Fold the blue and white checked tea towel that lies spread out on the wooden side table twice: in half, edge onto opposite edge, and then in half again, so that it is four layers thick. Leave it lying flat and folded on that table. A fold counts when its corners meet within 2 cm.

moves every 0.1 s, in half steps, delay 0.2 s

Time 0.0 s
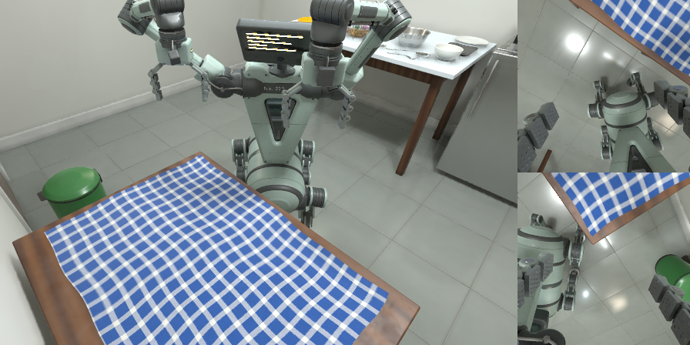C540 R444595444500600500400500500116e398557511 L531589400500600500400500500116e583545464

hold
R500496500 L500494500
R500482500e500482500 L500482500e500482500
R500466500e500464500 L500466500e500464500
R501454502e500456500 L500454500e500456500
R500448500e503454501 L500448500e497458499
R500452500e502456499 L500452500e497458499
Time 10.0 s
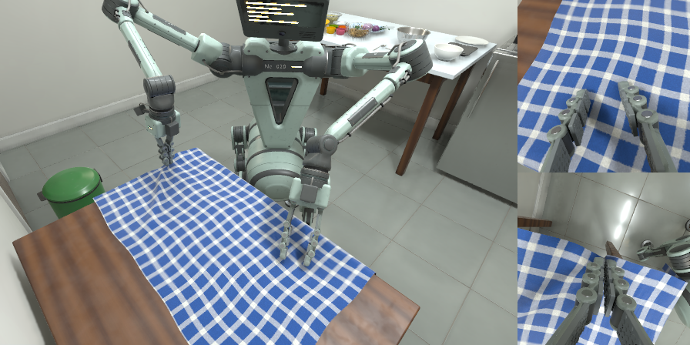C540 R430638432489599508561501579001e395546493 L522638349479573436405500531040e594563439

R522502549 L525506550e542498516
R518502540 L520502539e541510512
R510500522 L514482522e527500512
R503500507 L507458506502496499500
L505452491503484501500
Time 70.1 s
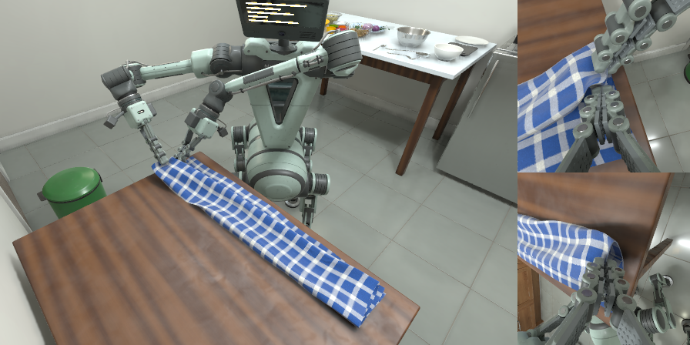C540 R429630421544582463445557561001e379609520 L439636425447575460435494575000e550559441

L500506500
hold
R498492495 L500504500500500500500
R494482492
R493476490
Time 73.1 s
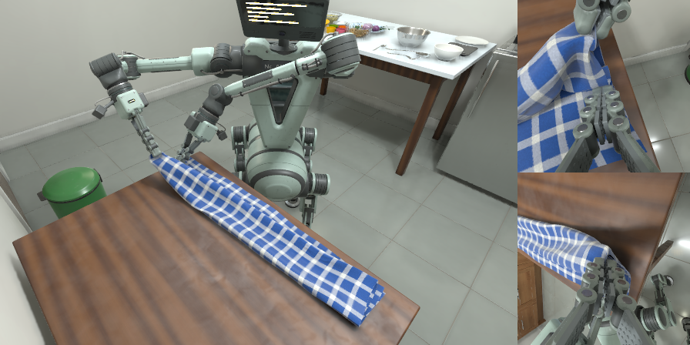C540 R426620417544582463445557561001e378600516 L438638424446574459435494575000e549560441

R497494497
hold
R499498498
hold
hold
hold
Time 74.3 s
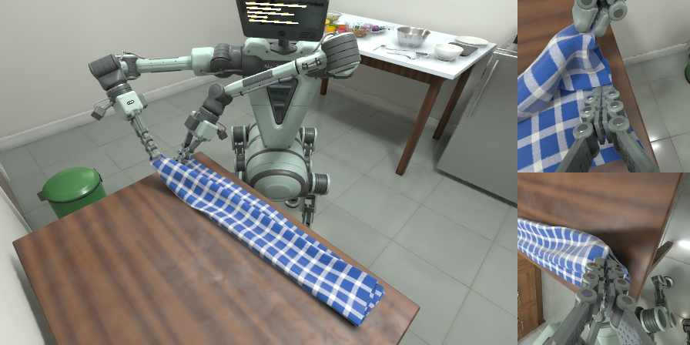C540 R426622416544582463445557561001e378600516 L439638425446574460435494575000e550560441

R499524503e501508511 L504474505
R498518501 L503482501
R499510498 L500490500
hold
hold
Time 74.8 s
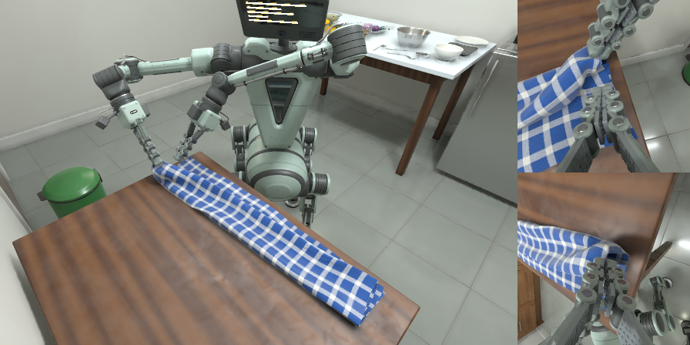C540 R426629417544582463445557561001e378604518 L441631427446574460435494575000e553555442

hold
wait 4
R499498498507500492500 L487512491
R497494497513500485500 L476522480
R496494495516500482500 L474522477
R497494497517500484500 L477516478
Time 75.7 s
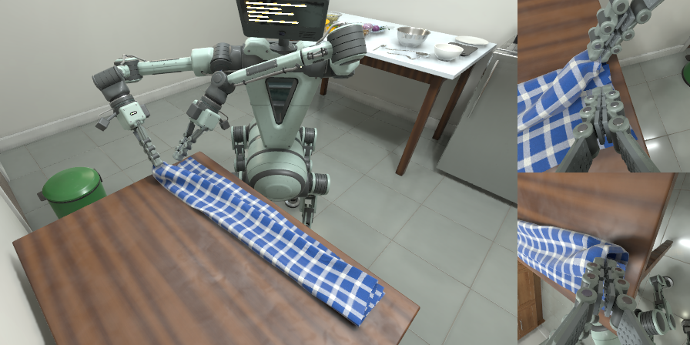C540 R426629417546582465447557563001e378602518 L440631426446574460435494575000e552556442

R497496497517500484500 L480514480
R497498497517500484500 L484512483
R497498497517500484500 L489512490
R497500499515502484500 L495512494
R499500498508502490500 L499512498
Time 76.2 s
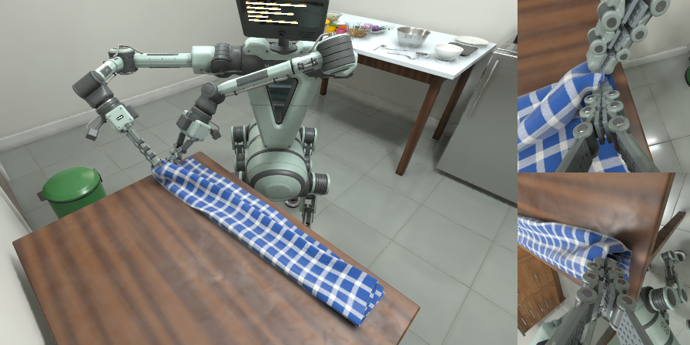C540 R425627416559578478456554571001e378592513 L433636420447574460435494575000e546561441

L500512500
R500500500 L500508500
hold
hold
hold
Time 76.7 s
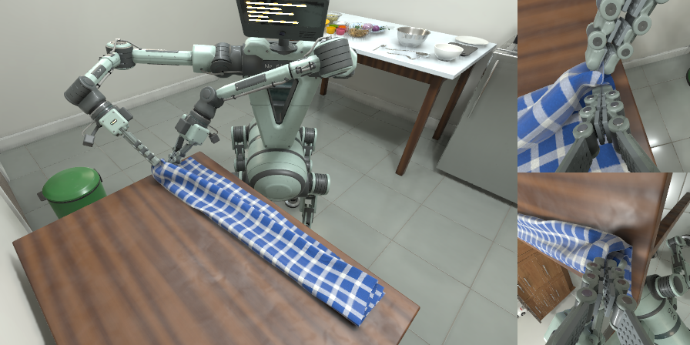C540 R424627416565574483460552575001e378588511 L433638419446574460435494575000e545563441

R500496500
R501492502 L500508500
R503490503
R503488503502500499500
R503486501
R501486502
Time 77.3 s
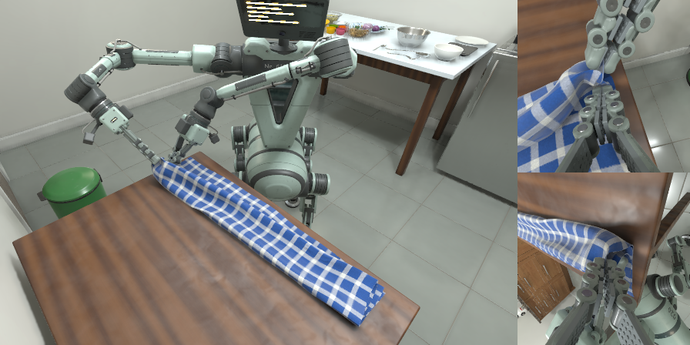C540 R425626416565574482460552575001e378588511 L433638419446574459435494575000e545563441

R501490502
hold
hold
hold
hold
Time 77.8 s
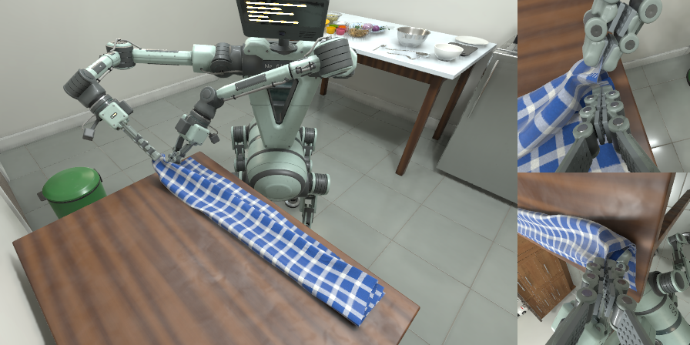C540 R425623417565574483460552576001e378587511 L433638419446574459435494575000e545563441

hold
R499502498
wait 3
R498498501
R499494503
R501492502
R501492502
R500494500
hold
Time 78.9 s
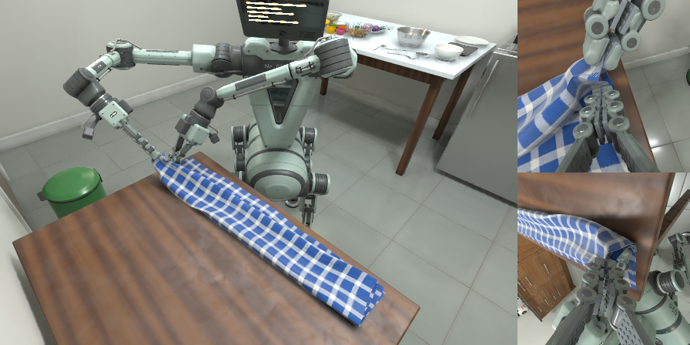C540 R425622417565574483460552576001e378588511 L433638419446574459435494575000e545563441

hold
hold
hold
L509492509
L517474519
L529456526
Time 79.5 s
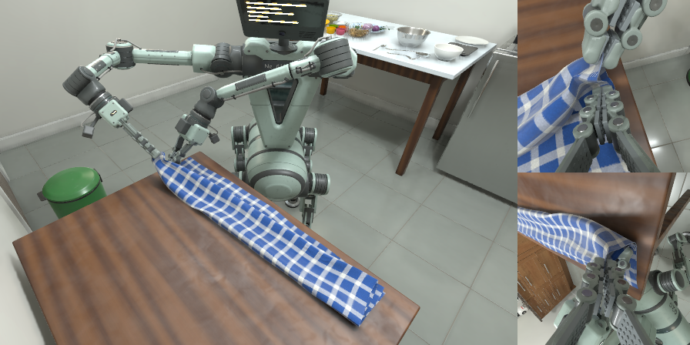C540 R425622417565574483460552576001e378587511 L433638419446574459435494575000e545563441

L541448532
L557444524503498501500
L573444515503494501510
L584448497508488503507e585462508
L589456484516478506509e591472507
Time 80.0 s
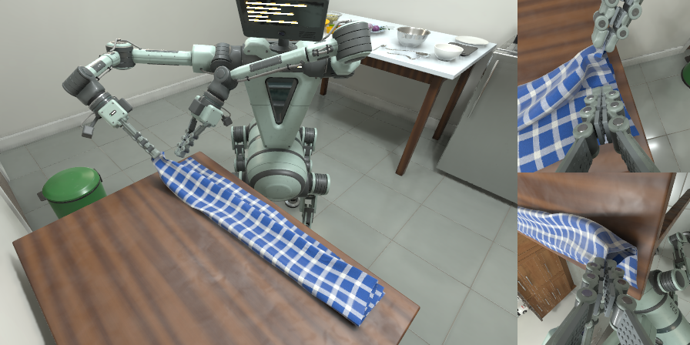C540 R425622417565574483460552576001e378587511 L445625426446574459434493575000e555554442

L591466472519472509500e590486505
R501500502 L589476468519470509503e588496504
R506504508497500503500 L593486462520468511500e588504506
R511506515494500507500 L596494456520468511503e592512509
R517506519493500508500 L596500450520468511500e588518510
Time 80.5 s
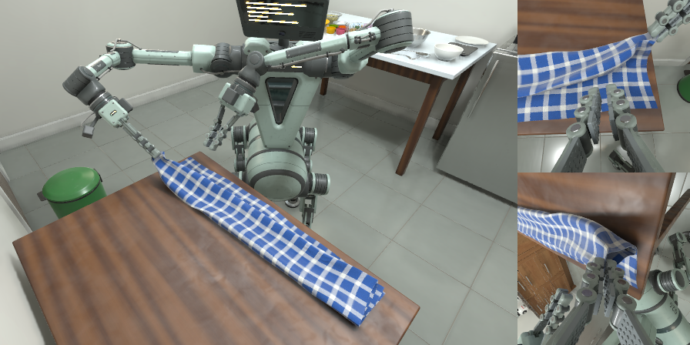C540 R425622417565574483460552575001e378588511 L469615420450576459420478556009e579548444

R518508520493500508500 L592502443518470511500e583522513
R519510522493500508500 L590500437518470510500
R521510526491500509500 L587500436518470510504
R521510528491500509500 L584500433516470510500
R521512528492498510500 L583502431516470510500
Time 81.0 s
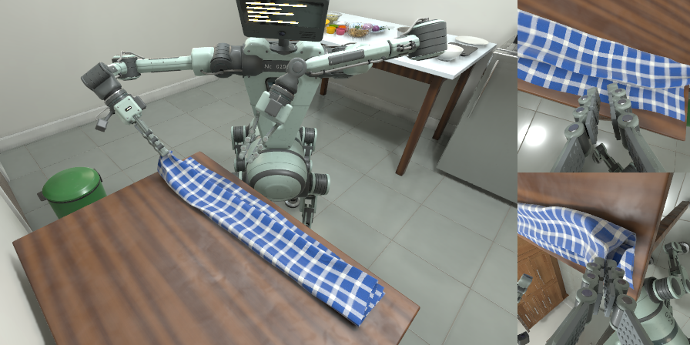C540 R430624423559578477456554571001e378600516 L495615405453578459412461525014e603553447

R521514526492498510500 L584500429516470510500
R521514526491500509500 L582500430514472511504e542522516
R520514524491500509500 L580500430514474511500e535520515
R517514523493498510500 L580500429514474511500e529522511
R515514519493498508500 L580502429513474509500e523522507
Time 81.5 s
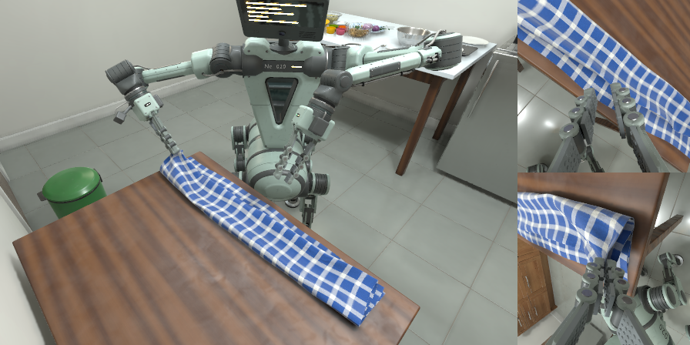C540 R435627429552580470451557567001e380614522 L515615388456579458413450497020e619561451

R515514518493500508500 L579506431513476509500e517522503
R514514516494500507500 L574510436512478508500
R511512515496500506500 L572516436510478508503
R506506508497500503500 L564518438510480508503
L560522440510482507500
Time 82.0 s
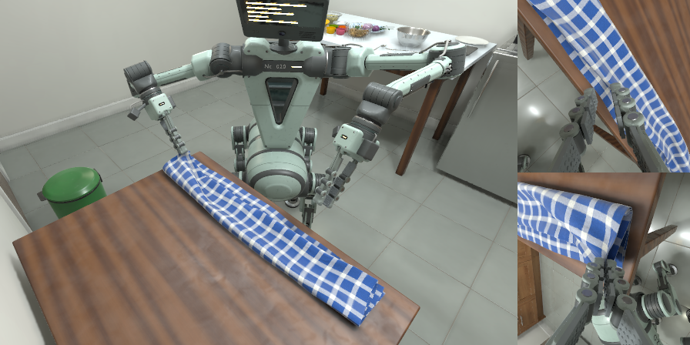C540 R440631435545582464446557562001e383621526 L539617367458581459423444469020e625567453

L558524443510482507500
L556522444508484507500
L552522446507486506500
L549524449506486504500
L547522450504486505500
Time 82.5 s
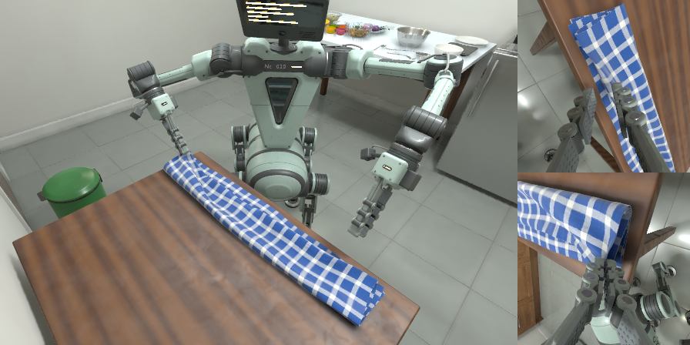C540 R440632436544582463446557562001e383622527 L556623351458582460434443452023e624574450

L543520454504486505500
L525514473503492503500
hold
L502498499
hold
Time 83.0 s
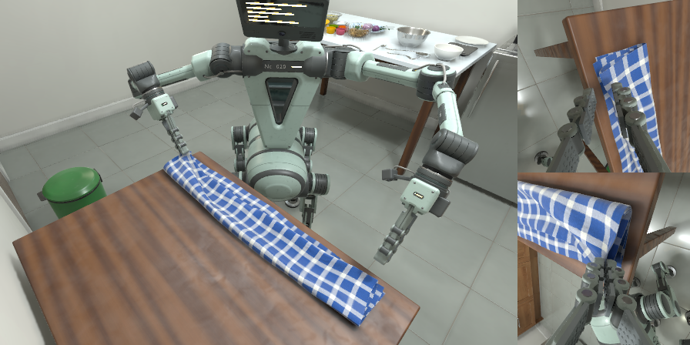C540 R440632436544582463446557562001e383622527 L565628341459582460441443443023e619580445

R500502500497500499500 L499502498
R498502501492500493500e513532523 L494514492505500496500
R496502502484500485500 L490526483510500489500
R495504502481502482500 L486532480508500490500
R495504502481502482500 L485528481504500494500
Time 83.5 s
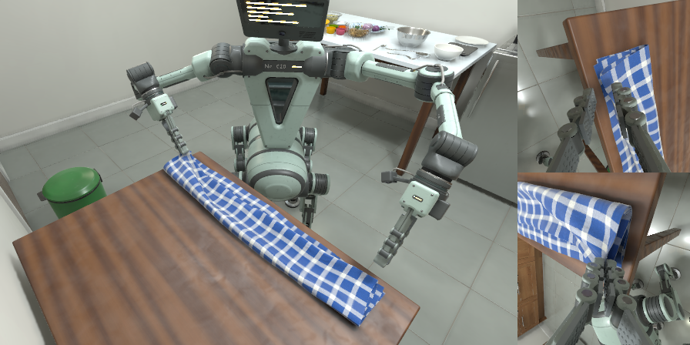C540 R440632436547578459448562559001e384625528 L565630340461584462440446441023e617580444

R496502502481502482500 L485522482
R496502500483502481500 L483512481
R496502502483502481500 L484504485
R496504502484502483500 L488502488
R496502502489500490500 L493500494
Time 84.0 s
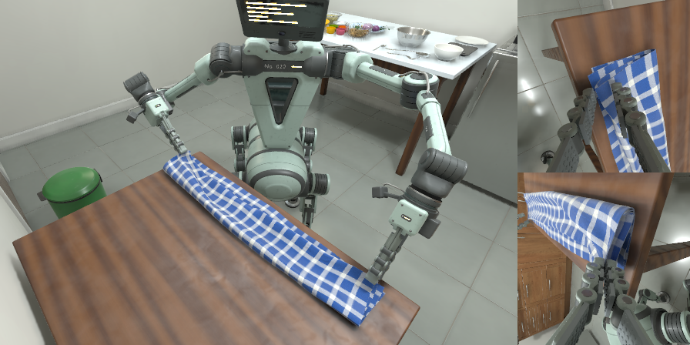C540 R439632436557562447460578549001e396643538 L561636335464587465438450440023e606583438

hold
hold
L502500499
hold
hold
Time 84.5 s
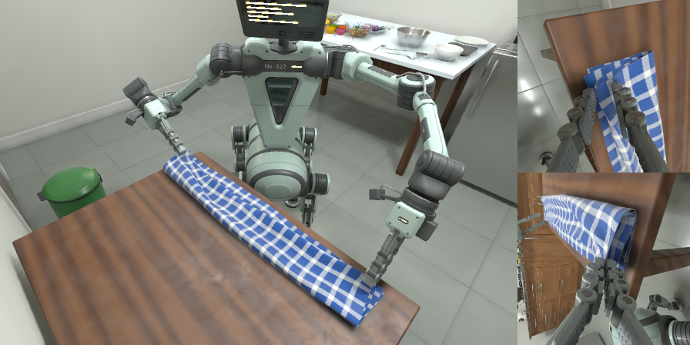C540 R438633437562553442467584542001e403650541 L559636333464587465438450440023e603583437

hold
R502500499
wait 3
R501500502
L503500501502500499500
R500500500499500498500 L507500506505500496500
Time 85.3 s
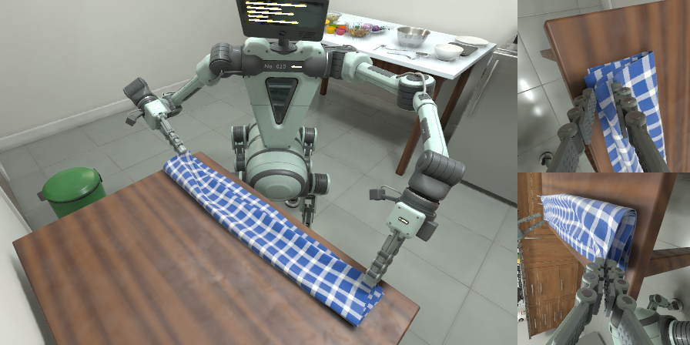C540 R439633437562553442467584542001e403650541 L559636333464587465438450440023e603583437

L507502506506500495500
L506504504507500492500
L500506500
L494504496
L495504494
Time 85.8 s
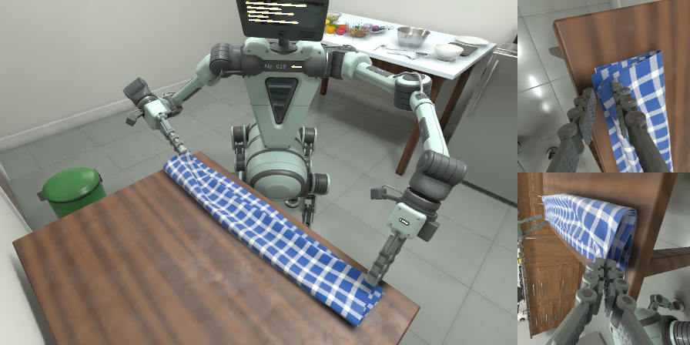C540 R439633437562553442467585542001e403650541 L561636334468590469436456438023e600583436

L494502492
L494500496
hold
hold
hold
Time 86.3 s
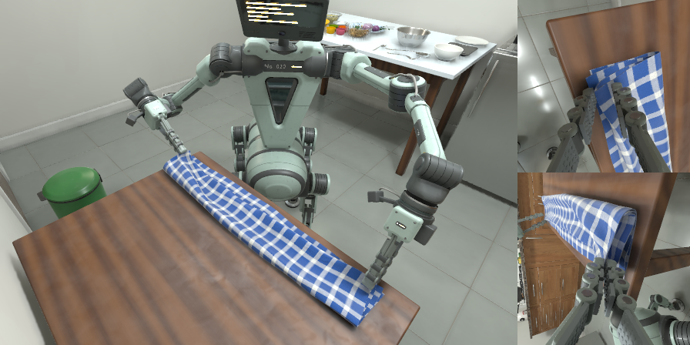C540 R439633437562553442467585542001e403650541 L559637333468590469436456437023e596583435

L502500499502500499495
hold
L498500501500500500500
hold
L502500499500500500495
L503502501
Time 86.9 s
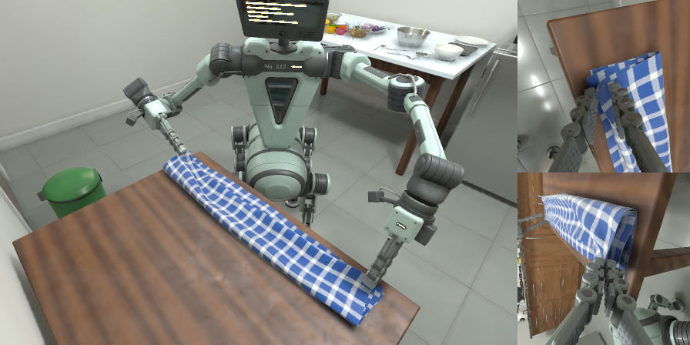C540 R439633437562553442467585542001e403650541 L559637333469590470435457437018e596583435

L502504504500500500487
L503504503
L503504503
L504504505
hold
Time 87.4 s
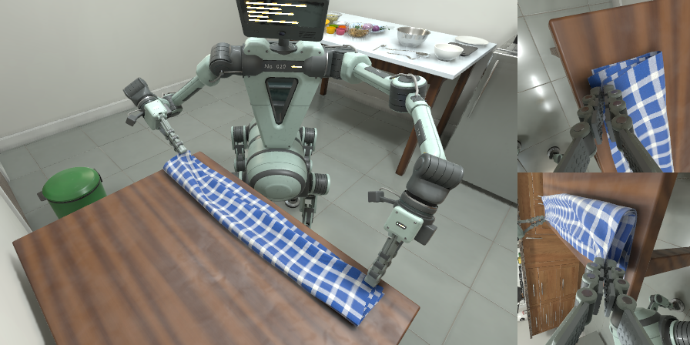C540 R439633437562553442467585542001e403650541 L560637333469590470435456437002e597583435

L503498501498500501500
L500498500497500503500
hold
L500500500500500500500
hold
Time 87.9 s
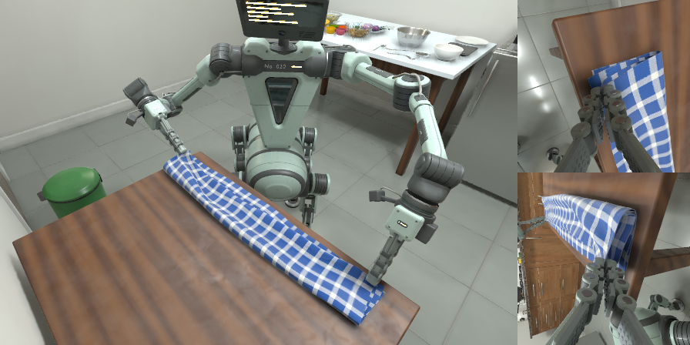C540 R439633437562553442467585542001e403650541 L560637334468589468436455438002e600583436

hold
R493500494
R486502489
R483506486
R483508486
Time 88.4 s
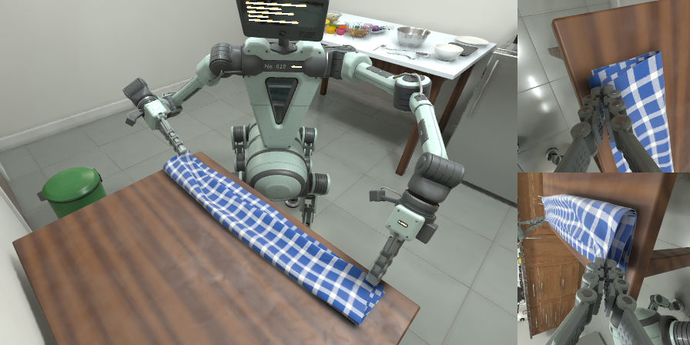C540 R438633436562553442467585542001e403650541 L561637334468589468436455438002e600583436

R485512487
R486514489
R490516492
R492514493500502500512
R498502495
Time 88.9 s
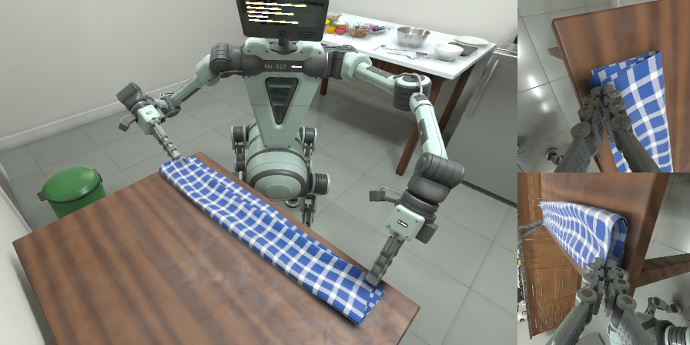C540 R434636433562553442467585542001e402649539 L560637334468589468436455438002e600583436

R499492498500500500514
R495490504
R488496512500500500512
R484496518501500502500
R482490519501500502503
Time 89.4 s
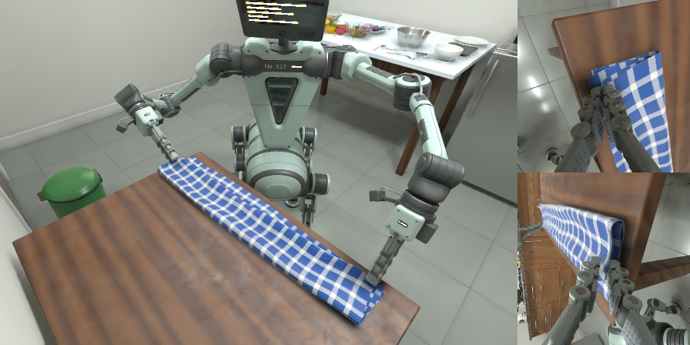C540 R432636432562553442467585542016e401649539 L560637334468589468436455438002e600583436

R486482517503500503500
R491478515504500505500
R497484508
R499494503
hold
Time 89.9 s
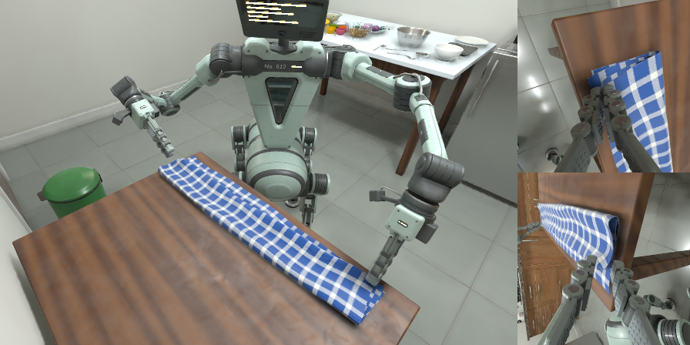C540 R429632437561555443465583544021e401648540 L560637334468589468436455438002e600583436

hold
R517496512497500508500
R532492527496500515503e505498522
R540490535496500520500
R538490535494500520504
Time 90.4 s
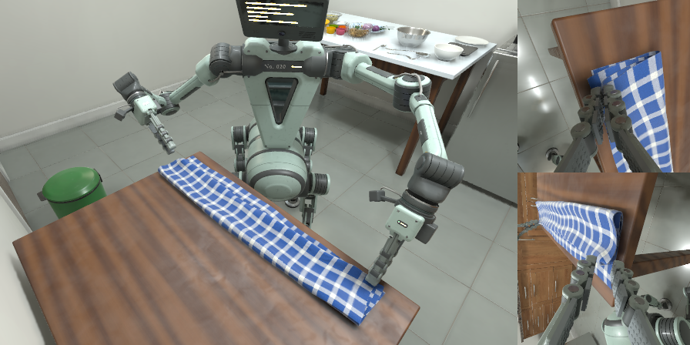C540 R431631439558557442462582543021e401648541 L560637334468589468436455438002e600583436

R537490534493500519500
R533492529494498516500
R519496518498498510500
hold
hold
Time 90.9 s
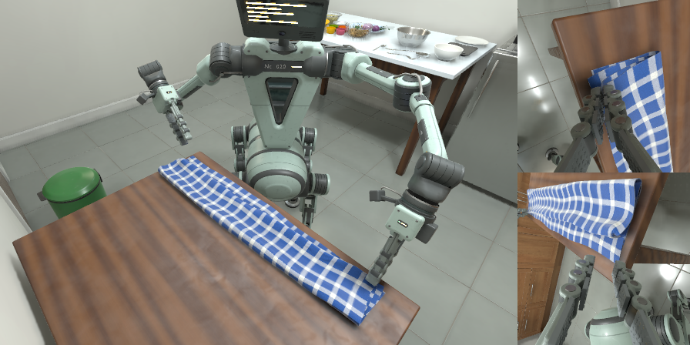C540 R440628448547563439448576538025e403648546 L560637334468589468436455438002e600583436

R502500499
R502500499500498500536
hold
R500500500500500500500
hold
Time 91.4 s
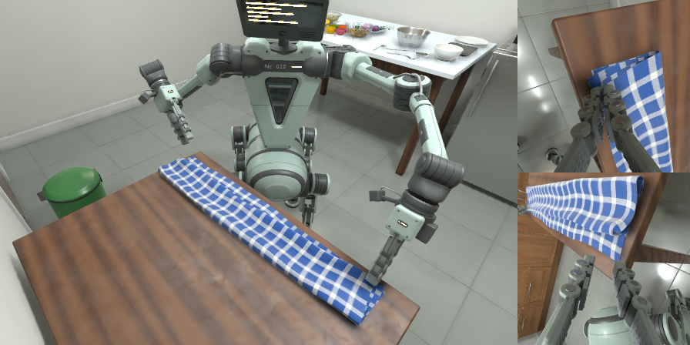C540 R441628448548564439447576538025e403648546 L560637334468589468436455438002e600583436

hold
hold
hold
hold
hold
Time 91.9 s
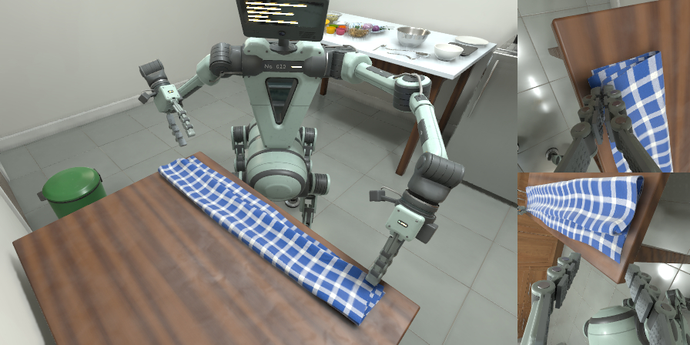C540 R441628448548564439447576538061e403648546 L560637334468589468436455438002e600583436

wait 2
R485510487506502499487
R469518475512502497474
R467520467515502495500
R474520463518500496467
R485518463518500496500
R492516464518502496475
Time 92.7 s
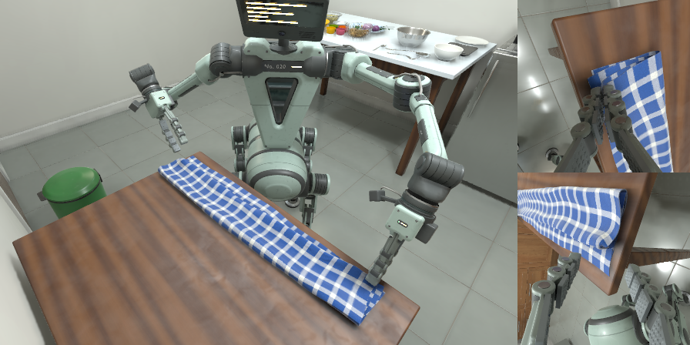C540 R435632442549568445450573546058e399644543 L560637334468589468436455438002e600583436

R498512466516502497500
R500510471511500499500
R503506479504500500500
R509500485
R512500488500500500500
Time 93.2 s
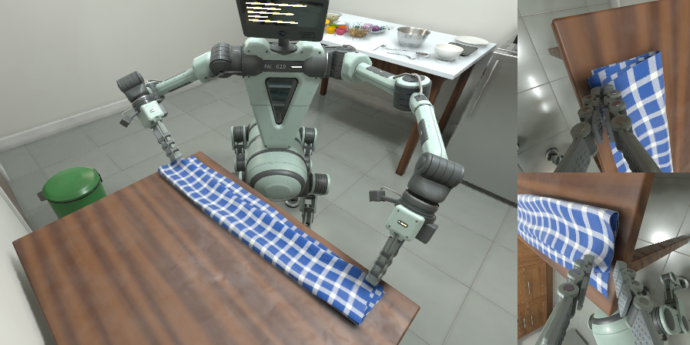C540 R434636434551574455451567556028e389633534 L560637334468589468436455438002e600583436

R511500491
R506500495
hold
hold
hold
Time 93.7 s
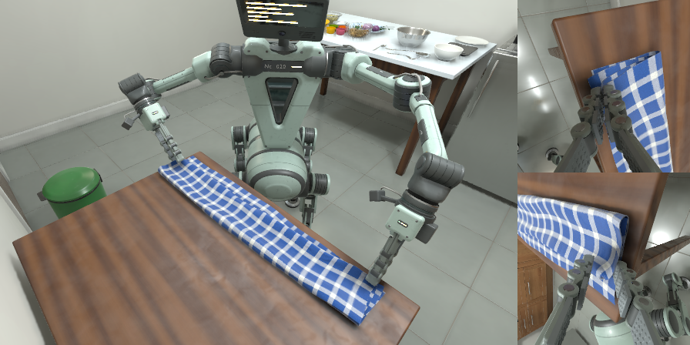C540 R436636431551574456451567556028e387630531 L560637334468589468436455438002e600583436

R502500499500500500493
R502500499500500500485
R500502500
R499504503500500500472
R497506503
R495506504
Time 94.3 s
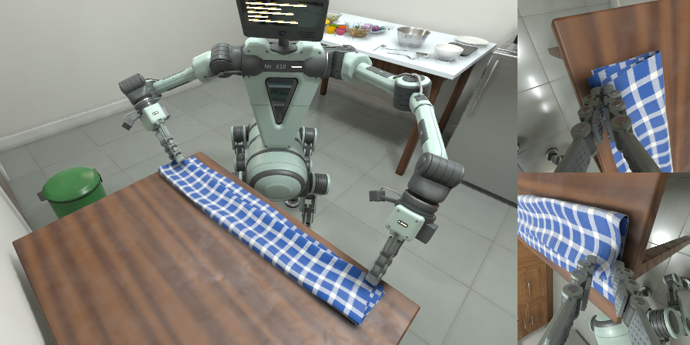C540 R436636431551574456451567556016e387630531 L560637334468589468436455438002e600583436

R495506504
R495506504
R497502503
R497500503
R499500503
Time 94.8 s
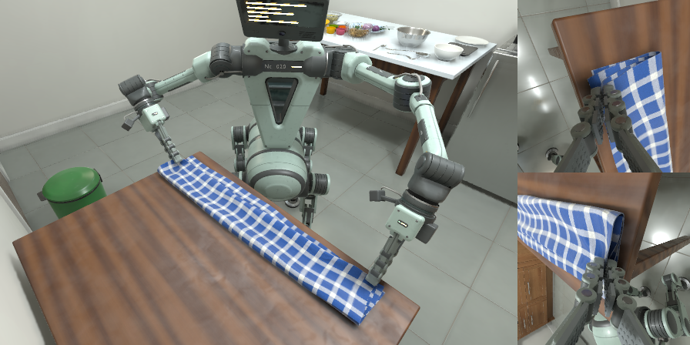C540 R435637432551574456451567556002e388632532 L560637334468589468436455438002e600583436

hold
hold
R494496496496500495500e503504507
R485492491491502491500
R479492488489502490500
R477494484489500490500
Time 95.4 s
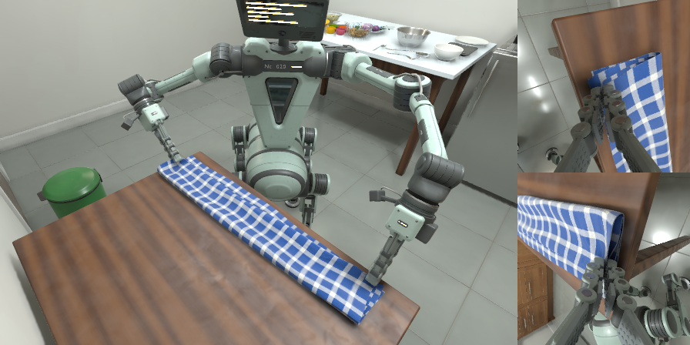C540 R435637432551574455452567556002e388632533 L560637334468589468436455438002e600583436

R476498482490500492500
R476502480492502493500
R476502480493502494500
R476502480493500494500
R478502481496500495500
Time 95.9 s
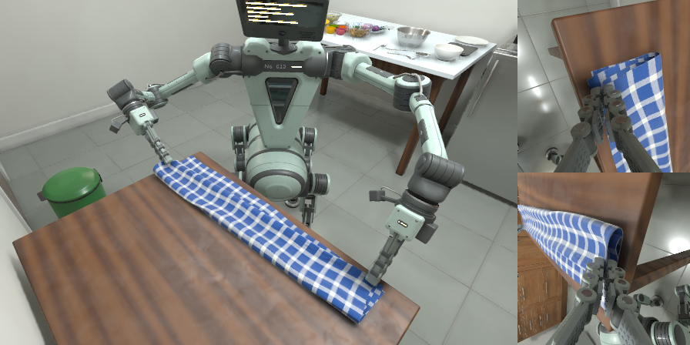C540 R429636427557563448460577549002e391637534 L560637334467589468436455438002e600583436

R482504484497502497500
R490502492
hold
R498500501
R498500501500500500500
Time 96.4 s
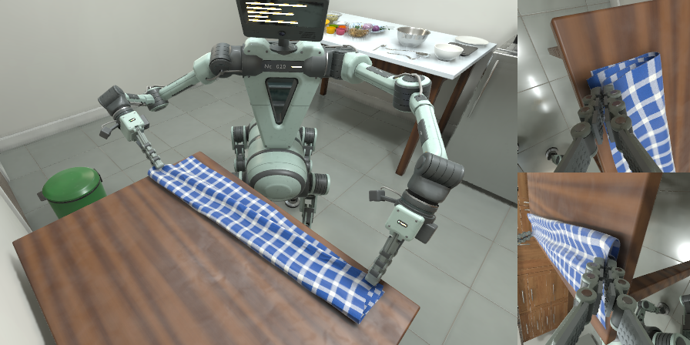C540 R424637423559559445463581546002e392639533 L560637334467589469436455438002e600583436

hold
R501498502498498501500
R501488502491494504500
R503476503484488509500
R506468504480484514500
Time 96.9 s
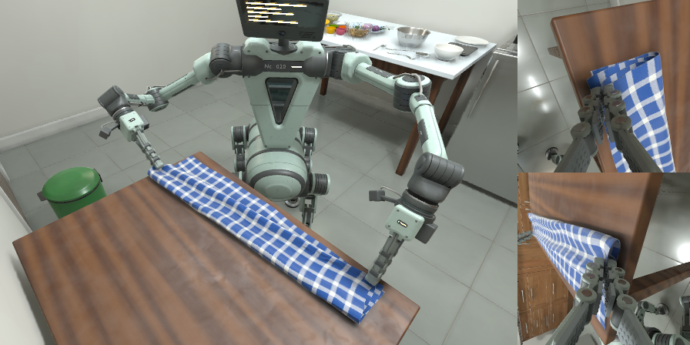C540 R424637423560558445462581544002e392639532 L560637334467589469436455438002e600583436

R505464502478482514500
R503462503476482515500
R503462503478482514500
R505464502480484514500
R505466502482486515500
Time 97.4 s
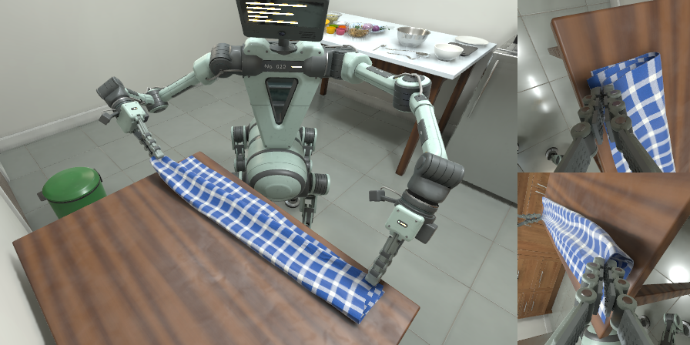C540 R425627423561555443446582521002e392639530 L560637334467589469436455438002e600583436

R505468502484488514500
R503472501487490510500
R501484502492494506500
hold
R498498501
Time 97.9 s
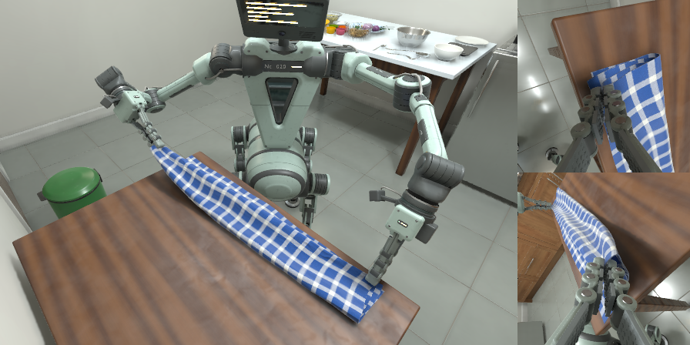C540 R426619423562553442436577502002e391638527 L560637334467589469436455438002e600583436

hold
L502500499500500500512
L498496496
L496494495500500500514
L503496501
R500500500 L509496509500500500514
